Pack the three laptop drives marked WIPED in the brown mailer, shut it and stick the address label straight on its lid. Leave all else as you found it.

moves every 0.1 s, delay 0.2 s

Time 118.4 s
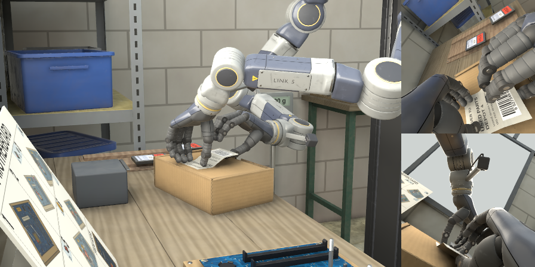C511 R511565543425547454460412476033t515521624i521568625m504569625r488568621l472571609e530550644 L495571534499600501568502427036t515479624i521428625m505428625r488428622l472425609e586529498

R504500503
R504500503
hold
hold
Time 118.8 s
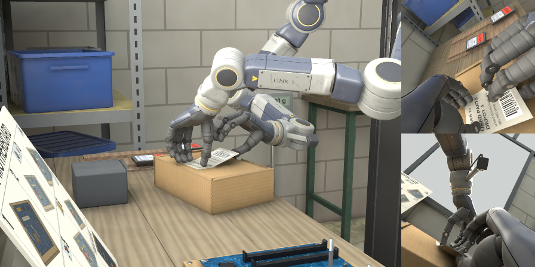C511 R512566543424547454460411476032t515522624i521568625m504569625r488568621l472571609e530550644 L495571534499600501568502427035t515478624i521428625m504428625r488428622l472425609e586529498

Rt499500500 Lt499498500
hold
R502499501501500500500
hold
Lm501499500
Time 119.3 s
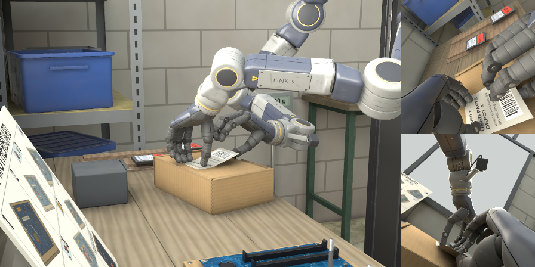C511 R513565544424547454460412475032t515521625i521568625m504569625r488568621l472571609e530550644 L495571534499600501568502427035t515478624i521428625m504428625r488428622l472425609e586529498

Rt500501500
Rt501503500
Rt501504500 Lm500499501
hold
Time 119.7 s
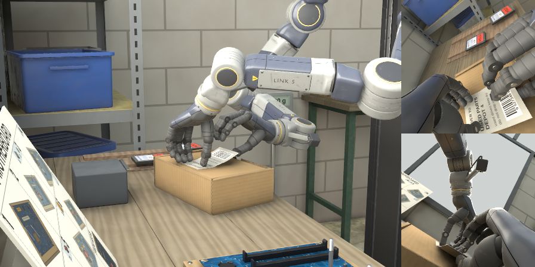C511 R513565544424547454460412475031t515523624i521568625m504569625r488568621l472571609e530550644 L495571534499600501568501427035t515478624i521428625m504428625r488428622l472425609e586529498

Rt500501500
hold
hold
R507500505
R513499510t500495500i500504500m500504500r500505500l500505500
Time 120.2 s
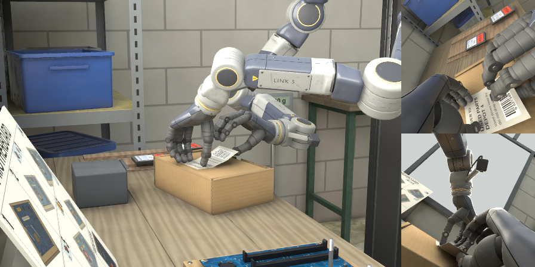C511 R513565544424547454460412475028t515525624i521568625m504569625r488568621l472571609e530550644 L495571534499600501568502427035t515478624i521428625m504428625r488428622l472425609e586529498

R516496516501500498500t500487500i500513500m500513500r500513500l500513500
R514492522502500495500t500480500i500520500m500518500r500521500l500519500e494493513 L501505500
R502486528505500491500t500476500i500524500m500521501r500518501l500521497 L501499500
R490481531508500488500t500476499i500522500m500525500r500525500l500518494 L502493500t500498501m499500500
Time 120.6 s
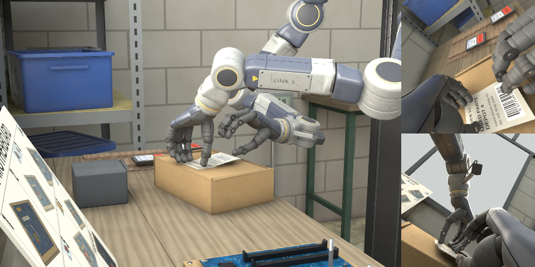C511 R519564549426549455458413474045t515517625i521577625m504577625r488578622l472581609e529549648 L495571534499600501568502427035t515478624i521428625m504428625r488428622l472425609e586529498

R485479533509499486500t500483498m500519499l500512494 L509488498499500499500t500499500
R486478533508499486500t500491498i500508499m500511499l500507496 L517487497497500497500t500501500
R488479532508500486500l499505497 L520494497496500497500
R489480529508500487500 L519502497496500497500m501500500
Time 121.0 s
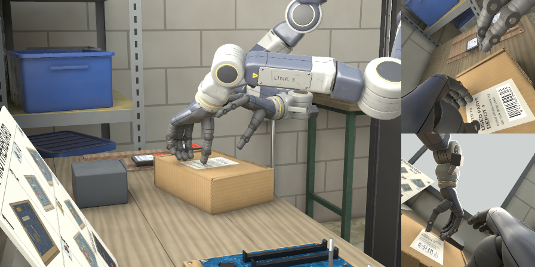C511 R514557563437567461444426464096t515490624i521603625m504605625r488605622l473601604e522538663 L497568533501600500568500426034t515476625i521428625m503428626r488428622l472425609e588528496

R491485523506499490500 L512508497e505500496
R493490516504499493500 L504511499499500499500
R496495508 L500509499
L501507501
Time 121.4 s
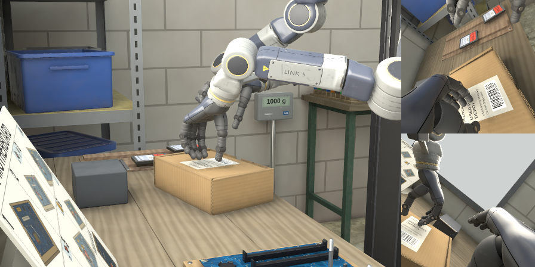C511 R510550575451581468432442456096t515488623i521604625m504607625r488606622l472602604e522527676 L504570532504600495568494427035t515478625i521428625m504428626r488428622l472425609e591528494

hold
hold
L501497499
L502491501m499499501
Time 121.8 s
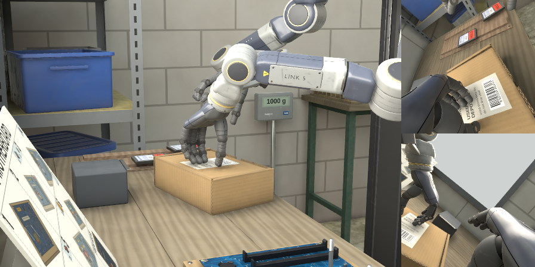C511 R509549576452582468431442456096t515488623i521604625m504607625r488606622l472602603e522527677 L503571532503600496568494427034t515478625i521429625m504429625r488428622l472425609e591529494

R501499500 L502487508502500501500
L503489514504500503500
L503498517504500504500
L502505516504500504500m501500499
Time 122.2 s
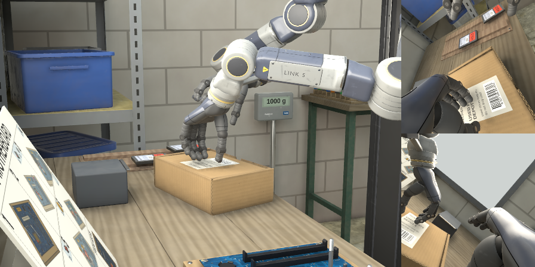C511 R509549576452582468431442456096t515488623i521604625m504607625r488606622l472602603e522527676 L504567534503600497568496427035t515478625i521428625m503428626r488428622l472425609e591529494

L502510510
L501511503
L501509500
L501507500
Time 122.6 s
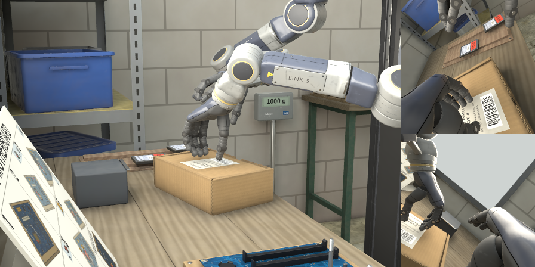C511 R509549576452582468431442456096t515488623i521604625m504607625r488606622l472602603e522527676 L504571539499600502568502427035t515478625i521428625m504428625r488428622l472425609e593533496

hold
L501504500t500501500
L501498500t501501500
L502492500
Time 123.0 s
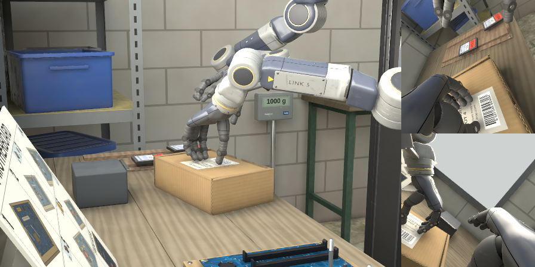C511 R510549576451581468431442456096t515488623i521604625m504607625r488606622l472603603e522527676 L504571539499600501568502427035t514478624i521428625m504428625r488428622l472425609e593533496

L509487498499500499500
L517487496497500497500e504492491
L519494496496500497500e506494491
L518503496496500497500
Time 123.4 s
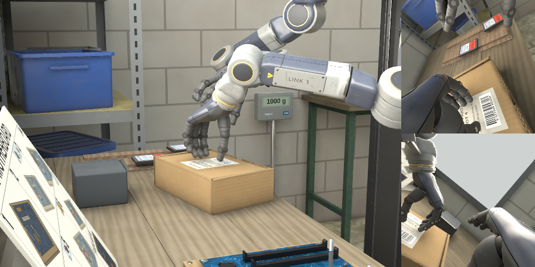C511 R509549576452582468431442456096t515488623i521604625m504607625r488606622l472603603e522527676 L506568539500600500568500427036t515478624i521428625m504428625r488428622l472425609e594532494

L511508497497500497500
L504510499
L501510501
L501508501
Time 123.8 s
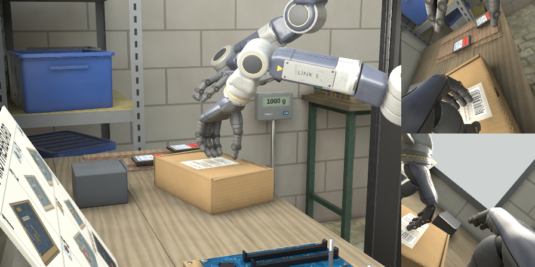C511 R509549576451582468431442456096t515488623i521604625m504607625r488606622l472603603e522527676 L512569537505600495568493427036t515479624i521428625m504428625r488428622l472425609e596532493

hold
Lm500499501
L502496500
L502490501500500500500i500498501
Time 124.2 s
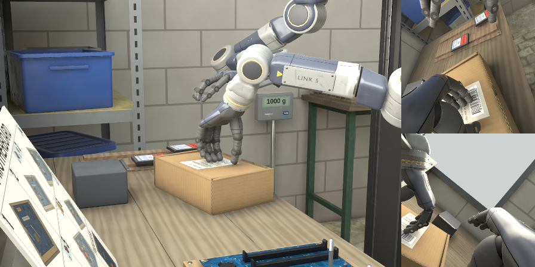C511 R509549576451581468431442456096t515488623i521604625m504607625r488606622l472603603e522527676 L512571537504600496568494427035t515479624i521429625m504429624r488428622l472425609e597533493

L502486507502500502500i500499500
L503489514503500503500
L504497518504500504500
L503505517504500504500
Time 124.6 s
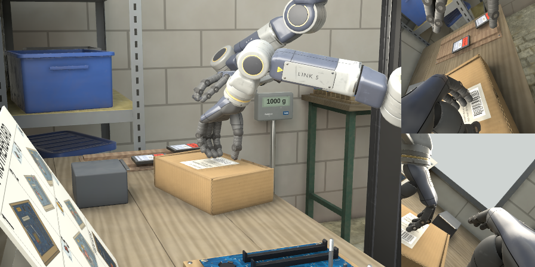C511 R509549576452582468431442456096t515488623i521604625m504607625r488606622l472603603e522527676 L512567539503600498568496427036t515479624i521428625m504428625r488428622l472425609e597533493

L502510510
L502511503
L501510500
L501508500
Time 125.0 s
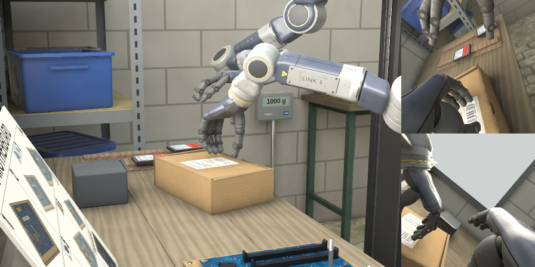C511 R509549576452582468431442456096t515488623i521604625m504607625r488606622l472604603e522527676 L513570545499600502568502427036t515479624i521428625m504428625r488428622l472425609e599537496

L501505500
hold
L501505500t500499500
hold
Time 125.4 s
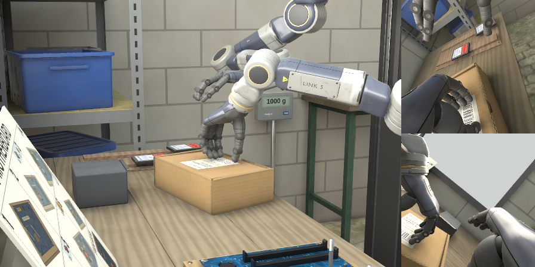C511 R509549576451581468431442456096t515488623i521604625m504607625r488606622l472604603e522527676 L513572545499600501568502427036t515479624i521428625m504428625r488428622l472425609e599537496

hold
Lt500495500i500502500m500501500
Lt500490498i500504499m500503499
Li500504499
Lt500491499
Lt500496500
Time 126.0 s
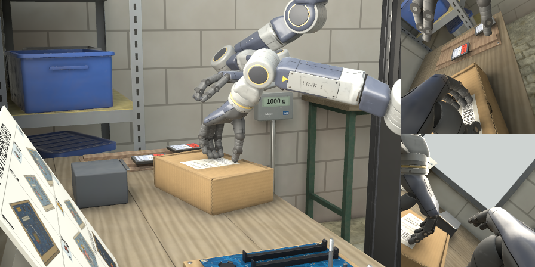C511 R509549576451581468431442456096t515488623i521604625m504607625r488606622l472604603e522527676 L513572545499600501568501427032t515477624i521431625m504430625r488428622l472425609e599537496

Lt500498501i500499501m500499501
Lt499505501i500496501m500497501
L501501501t499506501e501498498
L502494501
L503482498t500513500i500493500m500493500r500494500l500494500
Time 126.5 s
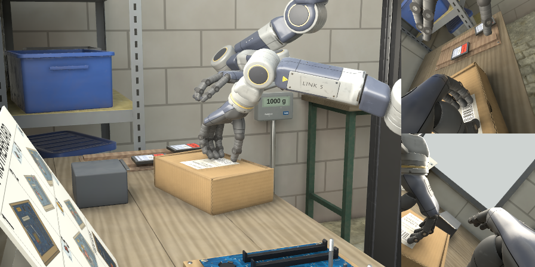C511 R509549576451581468431442456096t515488623i521604625m504607625r488606622l472604603e522527676 L513572545499600501568502427031t515475624i521429625m504429625r488428622l472425609e599537496

L506469494t500516500i500485500m500485500r500486500l500485500
L512466486t500521500i500478500m500480500r500480500l500480497
L519472474t500523499i500479500m500476500r500480500l500480493
L522477465t500518498i500481499m500480500r500481499l500489495e522493485
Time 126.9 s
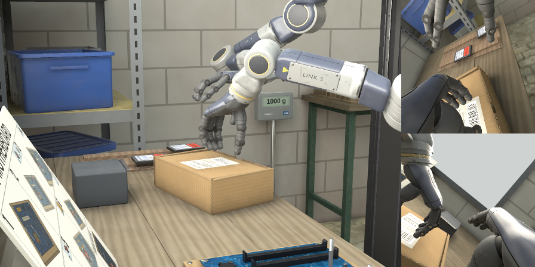C511 R509549576452582468431442456096t515488623i521604625m504607625r488606622l472604603e522527676 L515563543499600501568502427058t515490625i521417625m504417625r488418622l472413610e600533492

L523480462r500487499e523492485
L523481463r500492500l499493497e522493488
L522482467r500497500e520494490
L519485472
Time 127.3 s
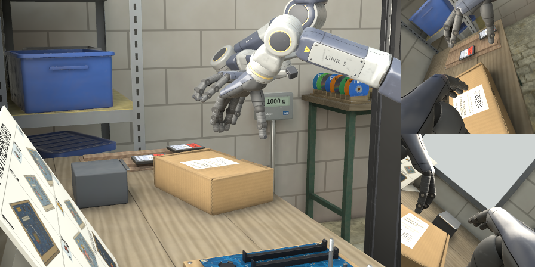C511 R509549576452582468431442456096t515488623i521604625m504607625r488606622l472604603e522527676 L524553528498600502568502427096t515511623i521394624m504394625r488395621l473400605e610531486

L514489480
L508493488
hold
L501499500
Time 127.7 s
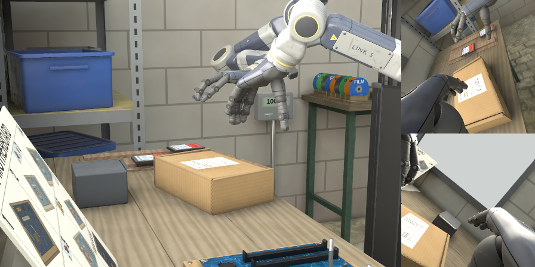C511 R509549575451582468431442456096t515488623i521604625m504607625r488606622l472604603e522527676 L531547517498600502568502427096t515512623i521394624m504394625r488393622l472396602e616529484

hold
hold
hold
L501500500
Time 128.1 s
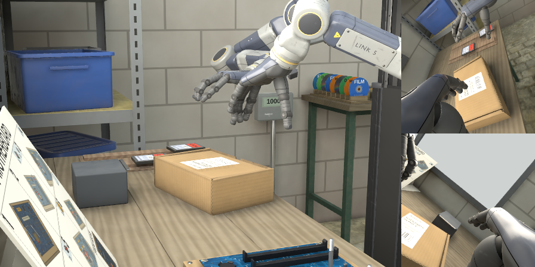C511 R509549576452582468431442456096t515488623i521604625m504607625r488606622l472604603e522527676 L531547517499600502568502427096t515512623i521394624m504394625r488393622l472395602e616529484

hold
hold
hold
hold
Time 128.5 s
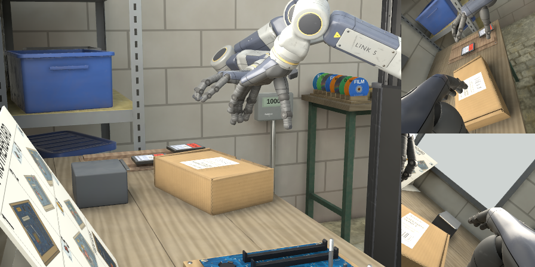C511 R509549575452582468431442456096t515488623i521604625m504607625r488606622l472604603e522527676 L531547516499600502568502427096t515512623i521394624m504394625r488393622l472395602e616529484

hold
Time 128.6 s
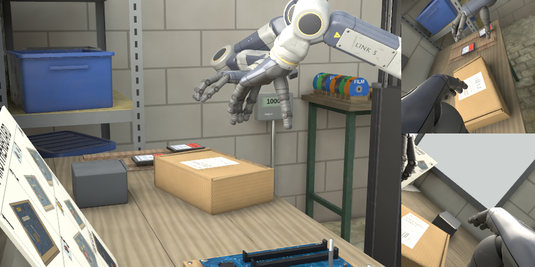C511 R509549575452582468431442456096t515488623i521604625m504607625r488606622l472604603e522527676 L531547516499600502568502427096t515512623i521394624m504394625r488393622l472395602e616529484

hold
hold
hold
hold
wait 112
done
